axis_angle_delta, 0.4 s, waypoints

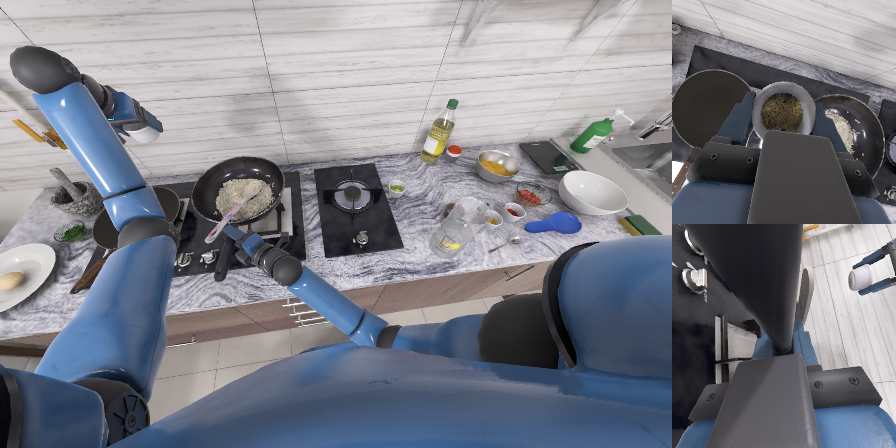R 494 232 153, 69 72 -7, 11 0 99, 24. L 736 407 357, 58 4 -81, 7 -100 0, 69. Base. Head -10 56. Camera 103 -12 713, 55 -10 -83, -17 -98 0

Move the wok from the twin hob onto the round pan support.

right position: 0.1 -0.3 0.3; rotation: -0.02 -0.97 -0.23 2.7; gripper: 0.8
left position: -0.2 0.0 0.1; rotation: 0.18 -0.98 -0.04 0.1; gripper: 5.9
base: 0.0 0.0 0.0
head: 0.1 0.0
